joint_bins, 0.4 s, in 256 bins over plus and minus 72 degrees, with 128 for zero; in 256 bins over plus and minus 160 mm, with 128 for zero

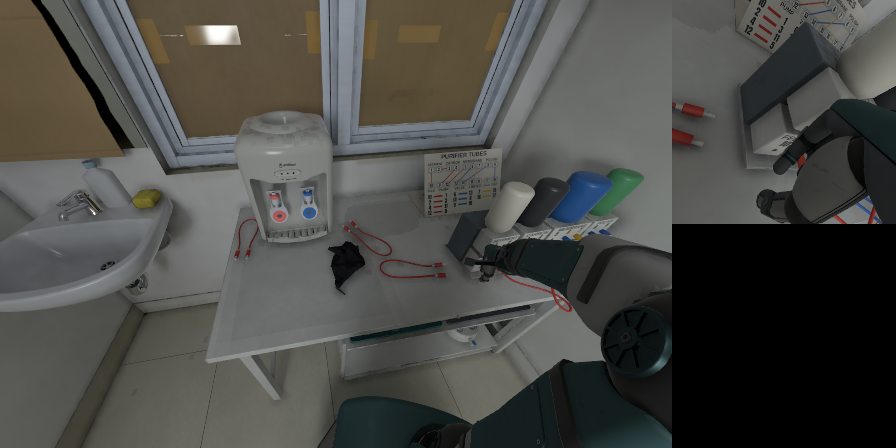R joints 21 0 130 10 -7, 489 -149 859, 3 -9 -100, 96 -26 5, 9, tips 16 29 124, 16 63 124, 6 43 74. Torso joints 437. Base. Camera 22 190 1397, 73 15 -66, 20 -98 0

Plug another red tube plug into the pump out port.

112 140 125 117 94 36 128 128 128 128 128 128 128 128 128 128 128 128 128
